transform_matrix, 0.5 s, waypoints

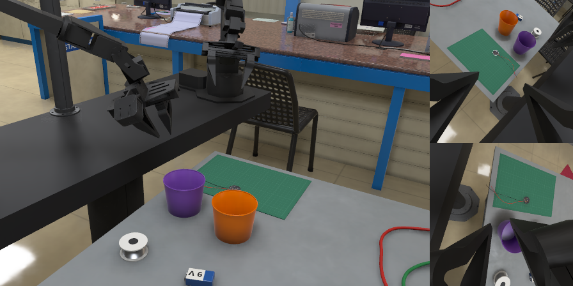R 287 -83 156, 19 38 -91, 80 48 36, 27. L 290 158 209, 33 -53 -78, -78 -62 9, 66. Camera 855 -665 513, -53 73 -43, 80 60 3
right matrix: -0.570 0.801 0.186 0.287 0.793 0.476 0.382 -0.083 0.217 0.365 -0.905 0.156; gripper: 0.027
left matrix: 0.532 -0.780 0.330 0.290 -0.581 -0.619 -0.528 0.158 0.616 0.089 -0.783 0.209; gripper: 0.066

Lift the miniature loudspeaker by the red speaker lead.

right matrix: -0.885 0.444 0.143 0.272 0.466 0.827 0.315 0.007 0.021 0.346 -0.938 0.071; gripper: 0.022
left matrix: 0.531 -0.780 0.330 0.290 -0.582 -0.619 -0.527 0.159 0.616 0.088 -0.783 0.209
